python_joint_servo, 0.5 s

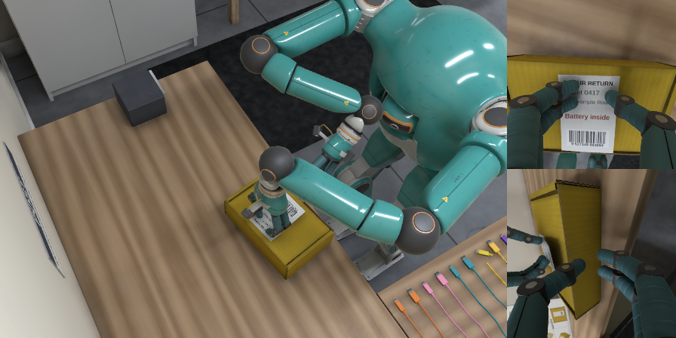R joints 112 30 -89 135 33 -106 -64, 422 34 63, 76 14 -63, -62 -13 -77, 14, tips 0 -16 145, 12 15 147, -12 15 147. L joints 108 46 -65 84 -94 96 -19, 576 83 86, 6 1 -100, 17 -99 0, 31, tips 0 25 144, 12 -23 146, -12 -24 145. Torso joints 383. Base. Camera 910 549 1199, -29 -46 -84, -86 51 2
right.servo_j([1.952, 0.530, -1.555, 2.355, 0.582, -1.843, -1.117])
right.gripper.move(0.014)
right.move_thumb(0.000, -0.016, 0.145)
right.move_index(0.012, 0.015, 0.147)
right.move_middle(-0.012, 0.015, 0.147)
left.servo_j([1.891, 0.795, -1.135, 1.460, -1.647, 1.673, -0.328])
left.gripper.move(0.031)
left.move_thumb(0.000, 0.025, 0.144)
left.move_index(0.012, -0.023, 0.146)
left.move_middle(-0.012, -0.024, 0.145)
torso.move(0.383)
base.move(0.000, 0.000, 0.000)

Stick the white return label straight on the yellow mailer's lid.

right.servo_j([1.941, 0.536, -1.562, 2.357, 0.584, -1.835, -1.110])
left.servo_j([1.879, 0.792, -1.144, 1.458, -1.655, 1.664, -0.329])
left.gripper.move(0.028)
left.move_thumb(0.000, 0.022, 0.145)
left.move_index(0.012, -0.022, 0.146)
left.move_middle(-0.012, -0.022, 0.146)
